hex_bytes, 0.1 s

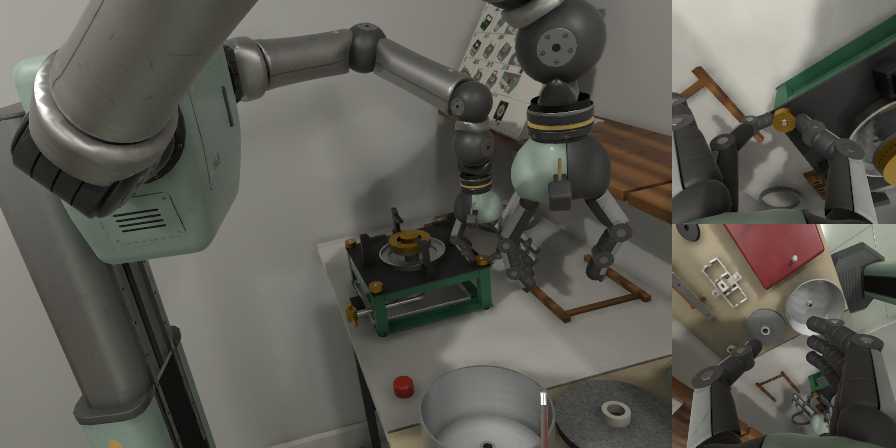R 193 305 516, 0 100 0, -96 -1 28, 51, tips 0 -35 145, 23 33 146, 0 34 147, -23 33 147. L 209 526 974, 1 100 0, -91 0 42, 21, tips 0 21 144, 23 -101 131, 0 -18 146, -23 -100 131. Base. Camera 1448, -7 38 92, 99 17 0

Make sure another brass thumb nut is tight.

800800800800800800973800800800800800800800800800800800800800800800800800800F4E800800800800800800800800800800817809800800800
